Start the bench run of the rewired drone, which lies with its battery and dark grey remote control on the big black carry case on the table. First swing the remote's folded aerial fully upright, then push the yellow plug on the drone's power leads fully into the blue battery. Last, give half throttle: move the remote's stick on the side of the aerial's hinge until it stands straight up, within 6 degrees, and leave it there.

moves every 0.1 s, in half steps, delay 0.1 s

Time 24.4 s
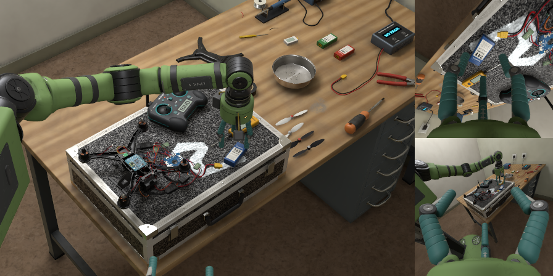C547 R497765415502507600595470500102e434794359 L529830559500600500413500451062e460780554

L501558502
L501576502
L501570502
L501548502
hold
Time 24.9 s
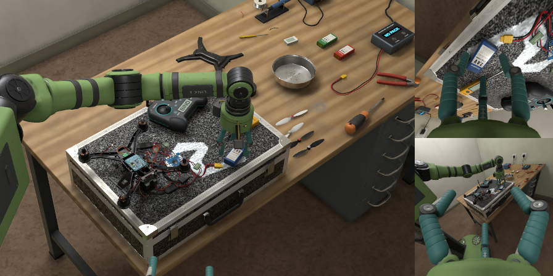C547 R497765415502507600595470500102e434794359 L530840559499600500413499451062e460782552

hold
L500502500500498500478
hold
hold
hold
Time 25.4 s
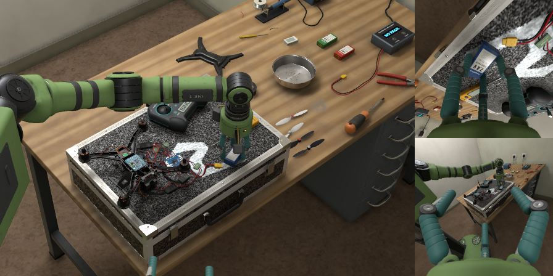C547 R497765415502507600595470500102e434794359 L530843559499600500413499451046e461783551

hold
hold
L500500500500500500492
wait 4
L499486498
L501474497500496500500
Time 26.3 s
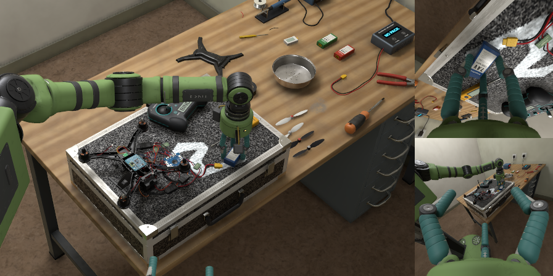C547 R497765415502507600595470500102e434794359 L530843559499600500413499451046e461783551

L500472496500484500500
L500478496500470500500
L499488494500458500500
L501494493500452500500
L500496491500450500500
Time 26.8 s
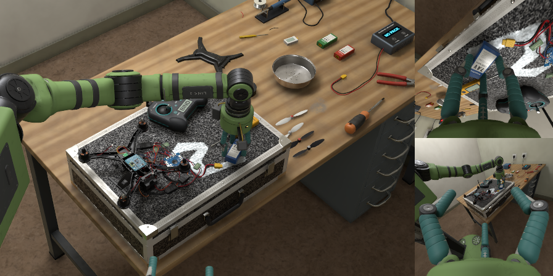C547 R497765415502507600595470500102e434794359 L530839558499600500420499441046e460782552

L500498491500448500500
L500496491502448499500
L500498491502450499500
L500498491500450500500
L500498491500450500500
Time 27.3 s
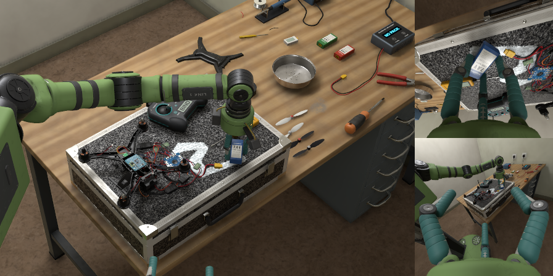C547 R497765415502507600595470500102e434794359 L530838557500600500444500417046e460783551

L500498491500450500500
L500498491500450500500e500512491
L502500490500450500500
L502500490500448500500
L502500490500448500500
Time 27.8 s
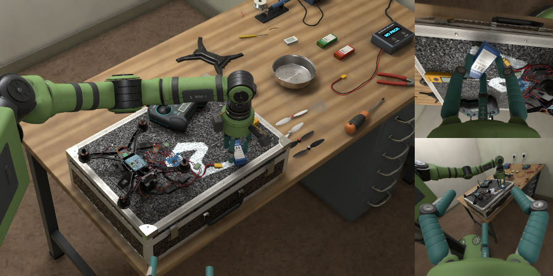C547 R497765415502507600595470500102e434794359 L530838555499600500475500403046e461784550

L502500490502448499500
L503498492502450499500
L503500492500450500500
L503500492500450500500
L503500492500450500500
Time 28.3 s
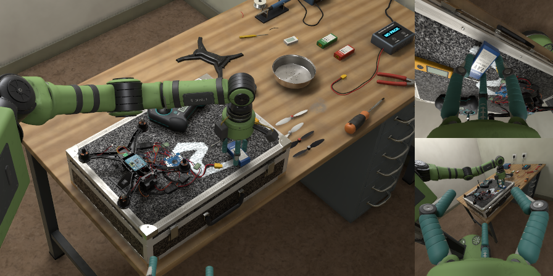C547 R497765415502507600595470500102e434794359 L530838553499600501510501400046e461786548

L503500492500450500500
L503500492500450500500e499498498
L503500492500450500500
L504500494502450499500
L504500494499448498500
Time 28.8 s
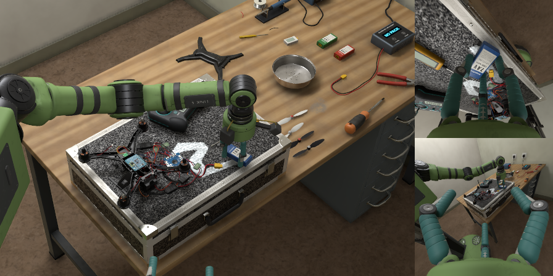C547 R497765415502507600595470500102e434794359 L531838552499600500542501409046e462786547

L503502492500448500500
L503504492500448500500
L503506492500450500500e503498497
L504506494502450499500
L504506494502450499500
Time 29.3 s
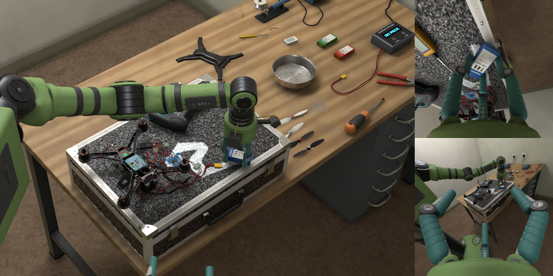C547 R497765415502507600595470500102e434794359 L532839551499600500571501429046e462786546

L505506496500450500500
L504508494500454500500
L501514497500466500500
L497520497
L486518498
